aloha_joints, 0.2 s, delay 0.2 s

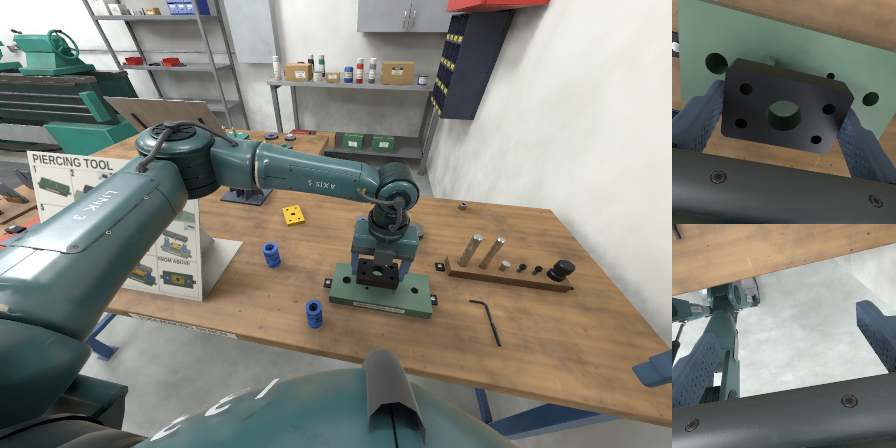R joints 50 111 -43 135 -75 87 -151, 256 -395 168, 0 0 -100, 0 -100 0, 110. L joints 94 11 -99 95 -86 81 -97, 413 -21 82, -1 0 -100, 1 -100 0, 86. Torso joints 420. Base. Head 10 42. Camera 112 15 475, 73 13 -66, 18 -98 0
[1.645, 0.199, -1.734, 1.657, -1.506, 1.421, -1.687, 0.78, 0.874, 1.934, -0.759, 2.354, -1.305, 1.512, -2.633, 1.00, 0.420, 0.000, 0.000, 0.000, 0.180, 0.727]

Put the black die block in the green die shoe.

[1.642, 0.169, -1.726, 1.617, -1.499, 1.428, -1.714, 0.68, 0.875, 1.936, -0.761, 2.354, -1.304, 1.510, -2.635, 1.00, 0.420, 0.000, 0.000, 0.000, 0.180, 0.727]
